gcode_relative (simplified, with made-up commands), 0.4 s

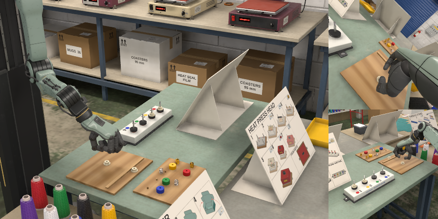R 506 -86 52, 0 1 -100, 94 34 0, 14, tips 22 33 129, 23 80 131, 8 52 89, -13 49 80. Base. Camera 1587 -1248 988, -52 74 -43, 82 57 -2

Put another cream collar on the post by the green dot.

G91 G1 X2.0 Y-13.1 Z-17.6
